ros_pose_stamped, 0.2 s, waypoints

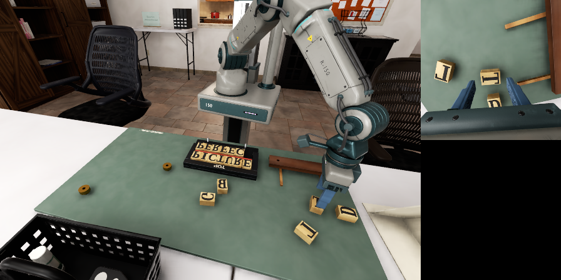R 500 410 68, 0 0 -100, -100 3 0, 58. Base. Camera 927 263 476, -75 -32 -57, -40 92 1
pose: {position: {x: 0.5002, y: 0.4102, z: 0.0683}, orientation: {x: -0.695, y: 0.719, z: -0.002, w: 0.001}}
gripper: {position: 0.0579}
base: {forward: 0.0000, left: 0.0000, turn_left: 0.000}

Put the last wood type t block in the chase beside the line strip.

pose: {position: {x: 0.5002, y: 0.4104, z: 0.0591}, orientation: {x: -0.695, y: 0.719, z: -0.002, w: 0.001}}
base: {forward: 0.0001, left: 0.0000, turn_left: 0.000}
